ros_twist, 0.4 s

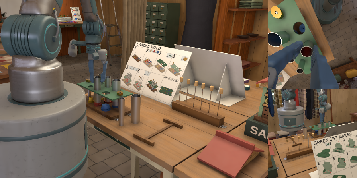R 273 388 147, -1 0 -100, -94 35 1, 31. Base. Camera 60 -791 522, 31 89 -33, 95 -32 3

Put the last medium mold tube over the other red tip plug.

twist: {linear: {x: 0.000, y: 0.001, z: -0.029}, angular: {x: 0.00, y: -0.02, z: 0.00}}
gripper: {position: 0.000}
cmd_vel: {linear: {x: 0.000, y: 0.000}, angular: {z: 0.000}}
